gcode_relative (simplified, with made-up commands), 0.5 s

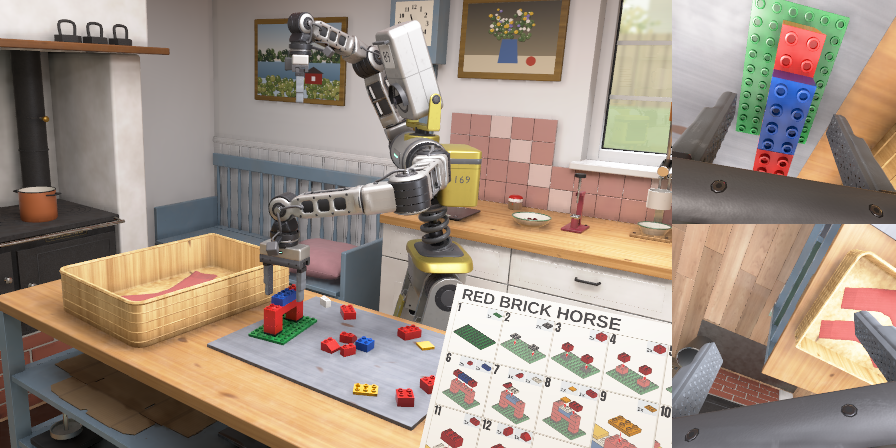R 399 -63 536, 0 0 -100, 0 100 0, 110. L 426 411 102, 0 0 -100, 86 -51 0, 76. Base. Camera 393 1793 618, -6 -97 -24, -100 5 3

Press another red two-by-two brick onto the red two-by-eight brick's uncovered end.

T2 G91 G1 X-62.6 Y57.3 Z29.5 A0.1 B-0.1 C10.1 S75.7
